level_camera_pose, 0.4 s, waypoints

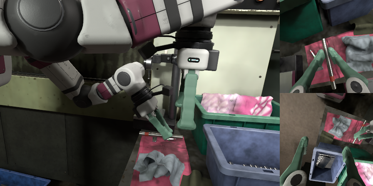R 95 132 355, 0 100 0, 15 0 99, 100. L 96 272 534, 60 79 -13, -20 -1 -98, 10. Camera 328, 1 27 96, 100 -5 0
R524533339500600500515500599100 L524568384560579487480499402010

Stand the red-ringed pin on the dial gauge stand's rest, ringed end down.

L521561387584546472471496405006
